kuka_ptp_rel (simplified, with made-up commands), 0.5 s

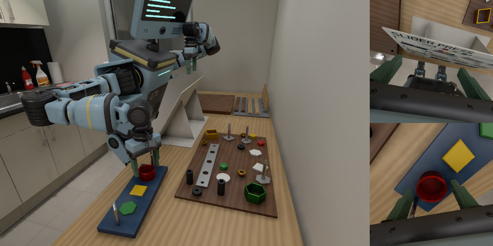R joints 123 109 -105 128 -96 87 -130, 273 -500 59, -1 0 -100, -50 -87 0, 74. L joints 134 25 -67 123 123 -104 106, 289 76 313, 0 0 -100, 0 -100 0, 110. Torso joints 434. Base. Camera 583 -1018 478, -28 88 -39, 96 29 -3

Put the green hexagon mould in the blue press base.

R: PTP_REL {A1 -0.82, A2 -16.58, A3 5.76, A4 -13.13, A5 2.95, A6 0.85, A7 12.94}
R: GRIP(70.9)
L: PTP_REL {A1 0.09, A2 0.00, A3 0.07, A4 -0.01, A5 0.08, A6 -0.04, A7 0.04}
